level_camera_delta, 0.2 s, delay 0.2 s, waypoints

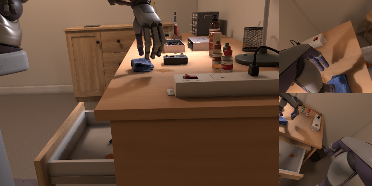R -337 -18 571, 0 100 0, 93 0 -36, 106, tips 16 -12 136, 28 115 137, 6 116 138, -18 116 134. L 12 130 773, -2 100 2, -40 -3 92, 46, tips 17 -19 137, 25 -82 138, 6 -81 138, -15 -82 134. Camera 942, -2 32 95, 100 5 0

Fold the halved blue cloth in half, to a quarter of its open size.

R500500500 L494514508497525497496t500497500i500502500m500501500r500501500
